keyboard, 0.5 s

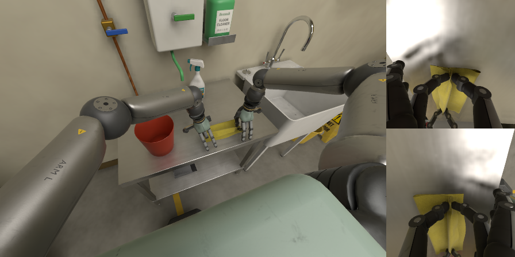R 263 612 491, -8 100 -3, 32 -1 -95, 1, tips 0 -11 144, 23 86 141, 0 8 145, -23 87 140. L 66 611 439, 26 96 8, -32 1 95, 1, tips 0 10 144, 23 -91 138, 0 -8 146, -23 -91 138. Camera 630, 0 79 62, 100 0 0

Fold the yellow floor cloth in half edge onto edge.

R> r2 z16 thumb 0 -6 1 index 0 8 -7 middle 0 8 1 ring 0 7 -5 L> r2 z18 thumb 0 8 1 index 0 -6 -5 middle 0 -7 1 ring 0 -4 -3
